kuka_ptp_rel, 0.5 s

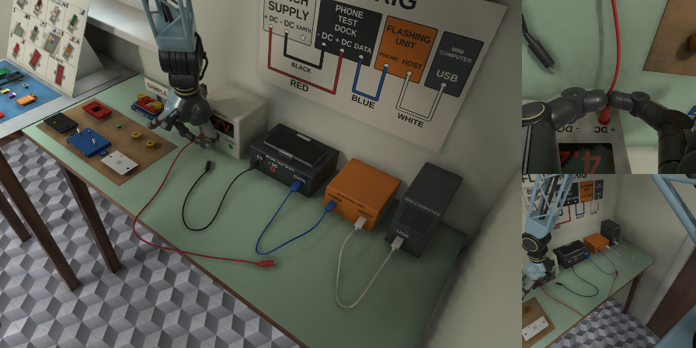R joints -2 51 20 108 -33 17 -59, 688 226 32, 11 13 -99, -25 96 10, 0, tips 0 -14 159, 30 125 157, 0 8 161, -30 124 157. Torso joints 580. Camera 248 -457 676, 52 50 -69, 71 -70 3

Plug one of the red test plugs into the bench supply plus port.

PTP_REL {A1 0.28, A2 0.37, A3 0.58, A4 -1.26, A5 0.21, A6 1.11, A7 -0.43}
SET_thumb({thumb_x 0.0, thumb_y 10.8, thumb_z -7.1})
SET_index({index_x 0.0, index_y -12.9, index_z 10.2})
SET_middle({middle_x 0.0, middle_y -15.9, middle_z -12.1})
SET_ring({ring_x 0.0, ring_y -12.4, ring_z 9.4})
